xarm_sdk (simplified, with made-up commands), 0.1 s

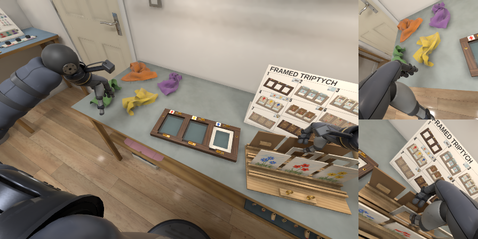R 533 -294 163, 0 0 -100, 99 10 0, 20, tips 15 29 124, 23 65 126, 6 65 125, -10 40 66, -22 39 60. L 423 436 227, -14 -6 -99, -90 -40 15, 96, tips 15 12 123, 21 -106 124, 4 -106 125, -13 -107 122, -28 -104 102. Base. Camera 123 27 612, 62 23 -75, 35 -94 0
right.set_servo_cartesian([532.6, -294.1, 162.9, 179.7, 0.2, 95.9])
right.set_gripper_position(180)
right.move_thumb(15.4, 29.2, 124.2)
right.move_index(23.5, 64.5, 125.8)
right.move_middle(6.3, 64.6, 125.4)
right.move_ring(-9.8, 40.2, 66.2)
right.move_little(-21.7, 38.7, 59.7)
left.set_servo_cartesian([423.1, 436.2, 226.7, 171.1, 0.2, -66.2])
left.set_gripper_position(850)
left.move_thumb(15.1, 12.0, 123.1)
left.move_index(21.1, -105.7, 124.2)
left.move_middle(4.0, -106.2, 125.3)
left.move_ring(-12.5, -106.9, 121.5)
left.move_little(-28.1, -104.4, 102.2)
base.move(0.0, 0.0, 0.0)

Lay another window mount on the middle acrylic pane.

right.set_servo_cartesian([532.7, -294.0, 147.8, 179.8, 0.2, 95.9])
right.set_gripper_position(121)
right.move_thumb(15.4, 35.2, 123.3)
right.move_index(23.5, 60.5, 124.8)
right.move_middle(6.3, 61.6, 124.4)
right.move_ring(-9.8, 40.2, 65.2)
right.move_little(-20.7, 39.7, 58.7)
left.set_servo_cartesian([423.5, 436.4, 226.7, 171.1, 0.2, -66.2])
